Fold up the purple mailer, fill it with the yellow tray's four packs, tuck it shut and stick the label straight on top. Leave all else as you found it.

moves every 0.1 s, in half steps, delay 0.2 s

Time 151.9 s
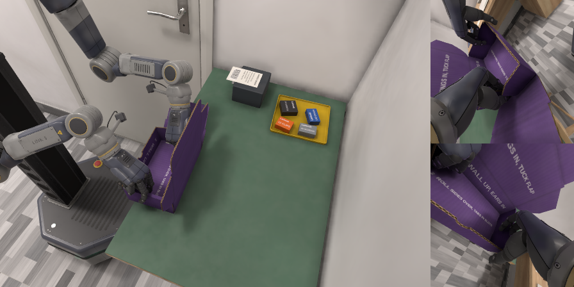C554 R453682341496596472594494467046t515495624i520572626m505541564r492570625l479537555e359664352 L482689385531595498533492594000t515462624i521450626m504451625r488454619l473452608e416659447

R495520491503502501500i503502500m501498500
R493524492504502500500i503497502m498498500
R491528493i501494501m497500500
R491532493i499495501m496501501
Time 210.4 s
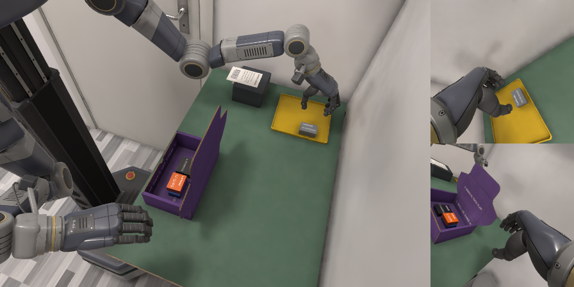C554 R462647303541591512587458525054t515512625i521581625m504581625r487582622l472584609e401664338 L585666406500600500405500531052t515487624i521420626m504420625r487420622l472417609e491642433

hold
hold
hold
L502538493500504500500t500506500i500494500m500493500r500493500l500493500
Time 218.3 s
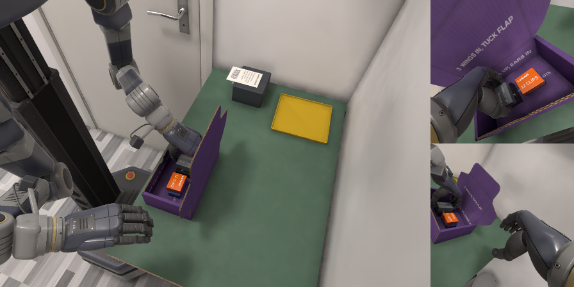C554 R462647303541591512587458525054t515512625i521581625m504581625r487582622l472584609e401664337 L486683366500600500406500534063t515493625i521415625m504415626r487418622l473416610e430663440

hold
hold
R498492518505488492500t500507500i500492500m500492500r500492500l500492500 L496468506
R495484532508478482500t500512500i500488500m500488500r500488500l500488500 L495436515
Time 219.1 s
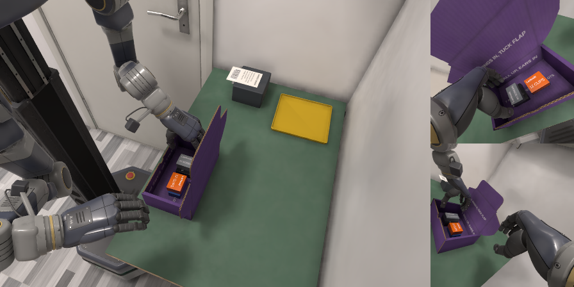C554 R462643309548584524576446536033t515523625i521570625m504571626r487572622l473573609e400664338 L485669371501600500406501533069t514495625i521411625m504411626r487410621l473413610e435664438

R495484538511474479500t500502500i500499500m500499500 L523494645501480502500e372472512
R496484536510474481500t500505499i500498500m500498500 L522498637502480499500
R498490522507484489500t501509498i500496499m500498499 L513498585
Rt500499500i500501500m500501500 L504500528502496499500
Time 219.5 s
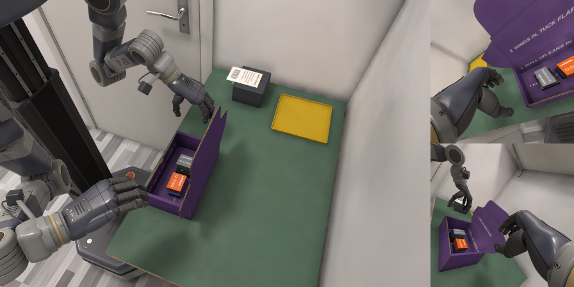C554 R461640318554573542558432544027t515526624i521568625m504569625r487570621l473572609e399664340 L489664399499600499402500521069t514495625i521411625m504411626r487410621l473413610e417661441

L503500503
Ri500503501
hold
hold
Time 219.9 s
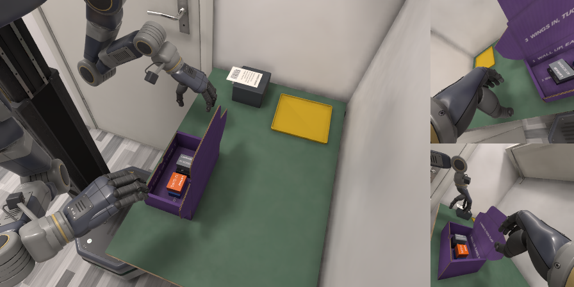C554 R461639320554571546554429545027t515526624i521568625m504569625r487570621l473572609e399664340 L490664406500600500402500517069t514495625i521411625m504411626r487410621l473413610e409658440

R498500501
L498500501 B496500500
B485498501
B471496502
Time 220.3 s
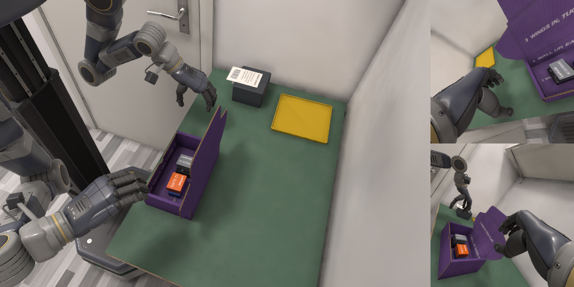C554 R461639320554571546554429545029t515525624i521569625m504569625r487570621l473572609e399664340 L490664406500600500402500517069t514495625i521411625m504411626r487410621l473413610e409658440

B458495503
B448494503
L492498501499500498500 B444494503
B447494504
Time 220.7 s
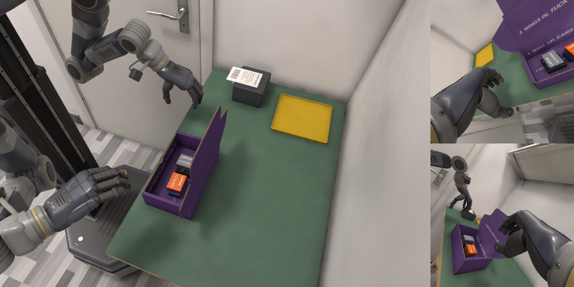C554 R448639324554571546554429546029t515525624i521569625m504569625r487570621l473572609e388664343 L476664410500600500401500517069t514495625i521411625m504411626r487410621l473413610e397658443

B455494503
L508502499 B466496502
B480498501
hold
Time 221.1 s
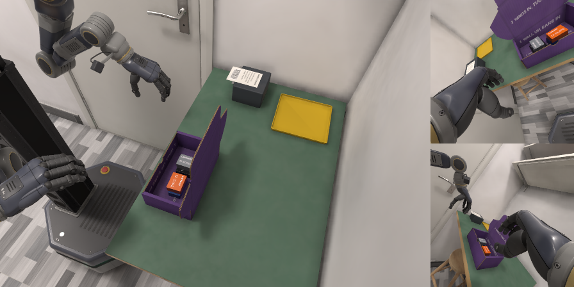C554 R426638330554570546553429546029t515525624i521569625m504569625r487570621l473572609e366664348 L453663416501600500401501516069t514495625i521411625m504411626r487410621l473413610e374658448

hold
hold
hold
hold
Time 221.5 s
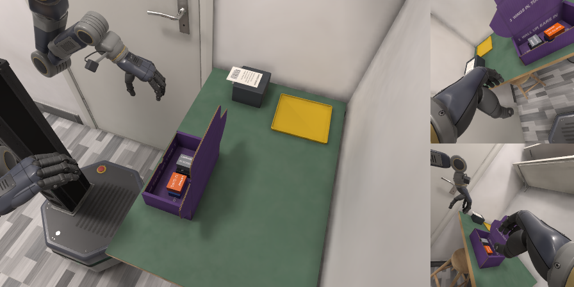C554 R424639330553571547553429546029t515525624i521569625m504569625r487570621l473572609e361664349 L452664417500600500401500516069t514495625i521411625m504411626r487410621l473413610e370658450

hold
hold
hold
hold
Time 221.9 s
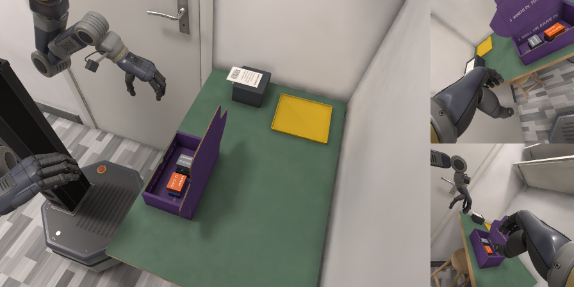C554 R423639330553571547553429546029t515525624i521569625m504569625r487570621l473572609e361664349 L451664417500600500401500516069t514495625i521411625m504411626r487410621l473413610e369658450

hold
R530492494513506512500 L514490493496522489500
R561486487525512523500 L531480487492544477500
R576486486529516528500 L537476485491550476500
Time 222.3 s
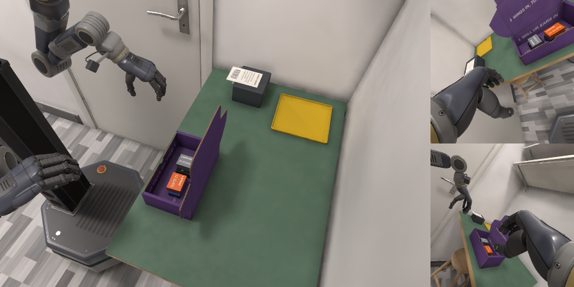C554 R425639330553571547555429545029t515525624i521569625m504569625r487570621l473572609e361664349 L452664416501600500402501518069t514495625i521411625m504411626r487410621l473413610e369658450

R576486486530516530500 L539478484491550476500
R573486485531516527500 L540478486491552474500
R573484485531516527500 L538476487490552472500
R573484485529516528500 L537476485491550474500
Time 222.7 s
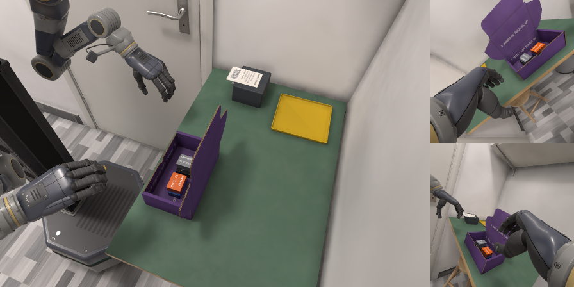C554 R441636327543569558573436523029t515525624i521569625m504569625r487570621l473572609e369664342 L461659412517598490417520552069t514495625i521411625m504411626r487410621l473413610e370658447

R573486485529516528500 L539478484491550474500
R573486485529518528500 L539478484491552474500
R573486485529518528500 L540476486491552474500
R572486487531516527500 L540476486489552474500
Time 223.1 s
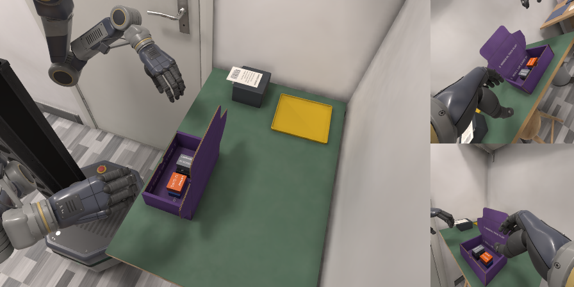C554 R457633324536563569587450500029t515525624i521569625m504569625r487570621l473572609e378662335 L471654408530592474449539577069t514495625i521411625m504411626r487410621l473413610e382662444

R572486487531516527500 L540478486489552474500
R571486485529516528500 L540478486491550474500
R569486486529516528500 L540478486493550475500
R569488490528516526500 L541478483491550476500
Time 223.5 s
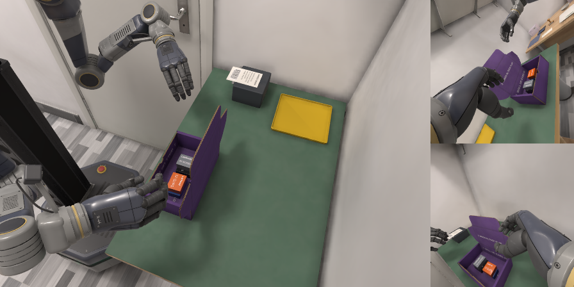C554 R473630321532553578594472481029t515525624i521569625m504569625r487570621l473572609e389658330 L480649404533583454491551586069t514495625i521411625m504411626r487410621l473413610e401664443

R566492495526516525500 L541478483491550474500
R550502510519510517500 L541478485491550474500
R533510526510506509500 L541478485491552476500e595458517
R519514536 L543478483491552476500e594448532
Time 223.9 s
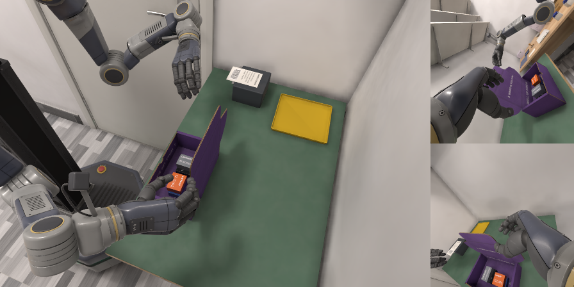C554 R488627319531543585594497467029t515525624i521569625m504569625r487570621l473572609e399652327 L489643400527573437533554577069t514495625i521411625m504411626r487410621l473413610e422660443

R512514538 L543478485492550473500e593438539
R509516537 L543480485492550473500e592426537
R510514533 L541482485492546477500e587418529
R505508520 L524488491495526487500e552444515
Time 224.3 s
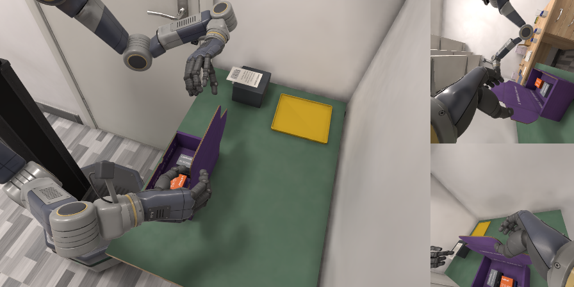C554 R493631327531541585594500465029t515525624i521569625m504569625r487570621l473572609e399653330 L499638396513564425570548553069t514495625i521411625m504411626r487410621l473413610e443649449

L505494496498508494500
hold
L496498499
L498500501
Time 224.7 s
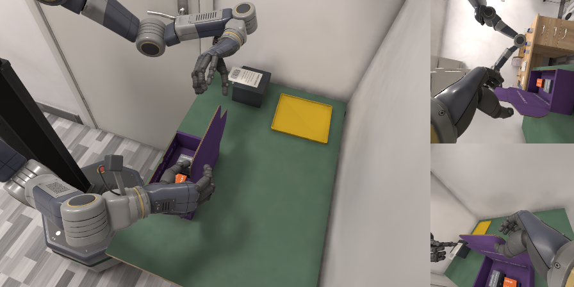C554 R494633330532541585594500465029t515525624i521569625m504569625r487570621l473572609e398654332 L503636394504561421582543538069t514495625i521411625m504411626r487410621l473413610e455637453

hold
Rt500504500i500495500m500495500r500496500l500495500
hold
Rt500504500i500495500m500495500r500496500l500495500
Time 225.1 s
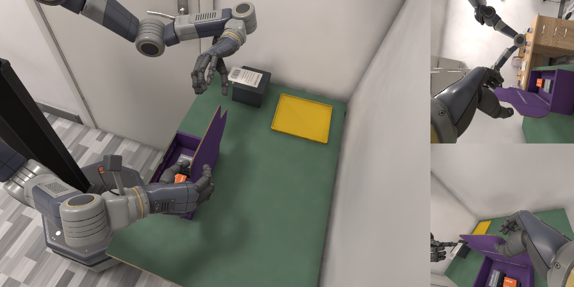C554 R494633330532541585594500465028t515525624i521569625m504569625r487570621l473572609e398654332 L503636394505561421582543538069t514495625i521411625m504411626r487410621l473413610e454638453

Rt500504500i500495500m500495500r500496500l500495500
Ri500495500m500495500r500496500l500495500
Rt500503500i500495500m500495500r500496500l500495500
Rt500503500i500495500m500495500r500496500l500495500
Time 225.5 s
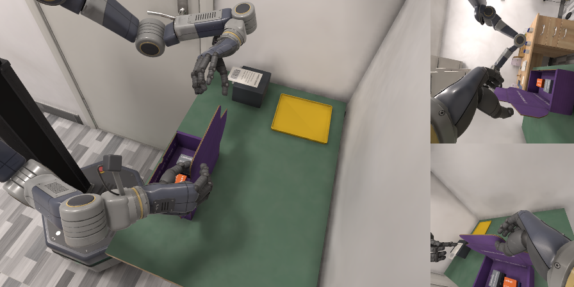C554 R494632330532541585594500465016t515531624i521562626m504562625r487564621l473564609e398654332 L503636394505561421582543538069t514495625i521411625m504411626r487410621l473413610e454638453

Rt500504500i500494500m500495500r500496500l500495500
Rt500504500i500494500m500495500r500496500l500495500
Rt500504500i500494500m500495500r500496500l500494500
Rt500504500m500496500r500495500
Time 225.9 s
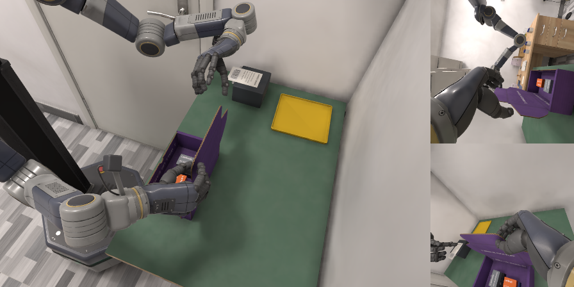C554 R494633330532541585594500465006t515534624i521555626m504556626r487559621l473558609e398654332 L503636394505561421582543538069t514495625i521411625m504411626r487410621l473413610e454638453

Rt500501500m500499500r500493500l500495500
Rt500506498i499496498m500499499r500491500l500495500
Rt501511496i499493497m500498498
Rt501514495i499492497m500497498r501498499
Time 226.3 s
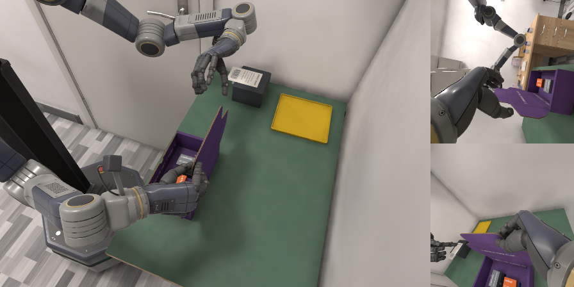C554 R494632330532541585594500465001t515536625i521552626m504552626r487552622l472552610e398654332 L503636394505561421582543538069t514495625i521411625m504411626r487410621l473413610e454638453

Rr501497499
Rt501514495i500491497m500497499
Rr501497499
Rr501496498
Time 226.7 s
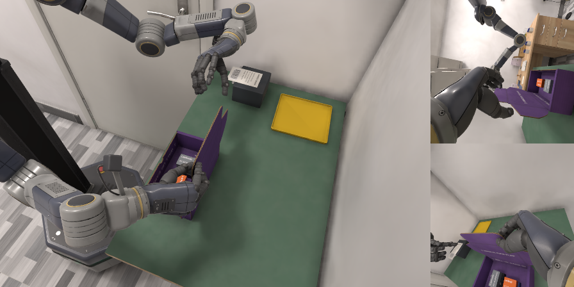C554 R494633330532541585594500465000t515537624i521551626m504551625r487550622l473549609e398654332 L503636394505561421582543538069t514495625i521411625m504411626r487410621l473413610e454638453

hold
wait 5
R481500507494502477500 L500498494t501503500i500497500m500497500r501497500l499493498
R464502513486504454500 L501498491e508492504
R459504515483506447500 L500498489r500498500e507490508
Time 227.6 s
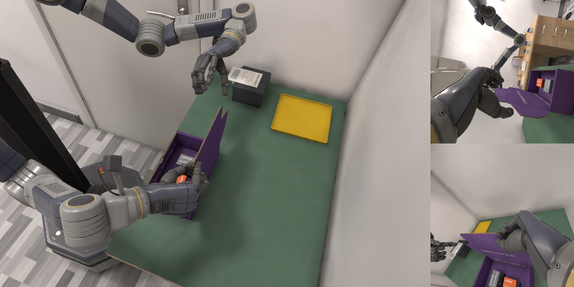C554 R494632330533541585594497465000t516537624i522550626m504551625r487549622l473549609e398654332 L503636394505561421582543538070t514495625i521411625m504411626r487410621l473413610e454638453

R460506512483504447500 L500498489t500501500e508490506
R466510512481502447500 L502500489
R472514510481502447500i498490496m500499499r500499500 L504500488
R474518509479502448500 L504498488
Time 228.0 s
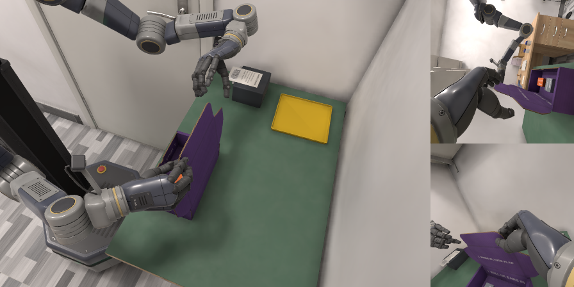C554 R486633333550535579584457466000t517537624i522552626m504550624r488547621l473549609e383661339 L504636391505561421582543538075t515498625i521408625m504408626r487408621l473407608e455636454

R476522509477500447500t498512496i498488495 L502498489
R477524508477498447500 L502498489
R479528507476498449500t495510496i498487495m501500500r500499500 L504500488
R483532506472498451500 L504500488
